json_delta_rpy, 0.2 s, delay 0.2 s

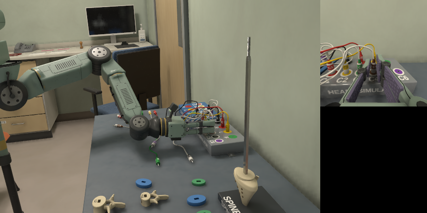R 910 -129 830, 100 -5 -6, -5 -100 2, 15. Base. Camera 608 -1082 1221, 13 94 -30, 99 -16 -6

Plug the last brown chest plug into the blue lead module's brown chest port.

{"arm": {"position": {"x": -8.1, "y": 0.9, "z": 0.4}, "grip": 0.22}}
